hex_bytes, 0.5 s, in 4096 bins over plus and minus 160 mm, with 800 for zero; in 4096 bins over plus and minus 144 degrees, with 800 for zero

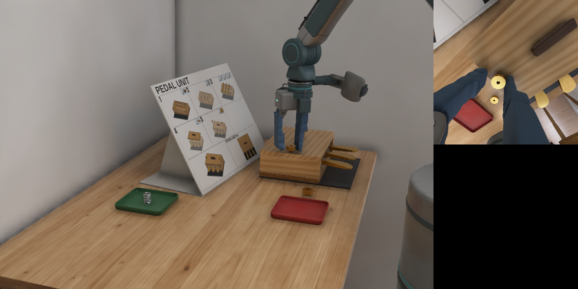R 220 462 1494, 0 100 1, 97 0 25, 36. Base. Camera 561, 1 30 95, 100 -2 0

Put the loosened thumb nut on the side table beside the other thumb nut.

7497A37FC800803B4598D800800800
